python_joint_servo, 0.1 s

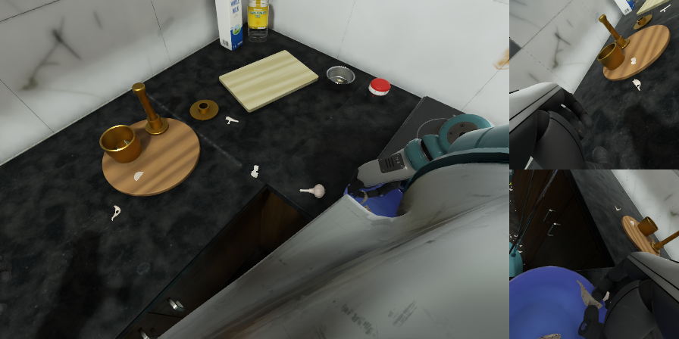R joints -52 26 48 130 -96 75 114, 163 -394 72, -1 -2 -100, 65 76 -3, 0, tips 18 38 106, 20 50 108, 6 44 68. L joints 45 80 -71 133 25 -37 53, 394 257 121, 16 -7 -98, -88 43 -18, 18, tips 17 -24 106, 17 -70 108, 6 -44 74. Torso joints 360. Base. Head -37 57. Camera 106 -42 583, 43 -32 -84, -60 -80 0
right.servo_j([-0.910, 0.462, 0.838, 2.268, -1.680, 1.309, 1.987])
right.gripper.move(0.000)
right.move_thumb(0.018, 0.038, 0.106)
right.move_index(0.020, 0.050, 0.108)
right.move_middle(0.006, 0.044, 0.068)
left.servo_j([0.782, 1.401, -1.240, 2.326, 0.437, -0.640, 0.917])
left.gripper.move(0.018)
left.move_thumb(0.017, -0.024, 0.106)
left.move_index(0.017, -0.070, 0.108)
left.move_middle(0.006, -0.044, 0.074)
torso.move(0.360)
base.move(0.000, 0.000, 0.000)
head.move(-0.644, 1.001)

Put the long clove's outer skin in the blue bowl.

right.servo_j([-0.892, 0.380, 0.828, 2.202, -1.710, 1.341, 1.868])
right.move_thumb(0.018, 0.040, 0.106)
right.move_index(0.020, 0.048, 0.107)
right.move_middle(0.006, 0.044, 0.069)
left.servo_j([0.780, 1.396, -1.242, 2.322, 0.433, -0.640, 0.917])
left.move_thumb(0.017, -0.024, 0.107)
left.move_index(0.017, -0.069, 0.107)
left.move_middle(0.006, -0.044, 0.073)
torso.move(0.362)
